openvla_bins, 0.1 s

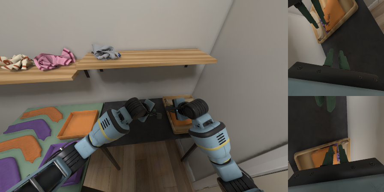R 171 80 599, -20 13 97, -20 -98 9, 18. L 53 98 586, 44 22 87, -51 86 3, 18. Base. Head 0 42. Camera 597, 0 -74 -67

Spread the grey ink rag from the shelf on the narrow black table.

128 128 128 128 128 128 41 128 128 128 128 128 128 41 128 130 135 128 128
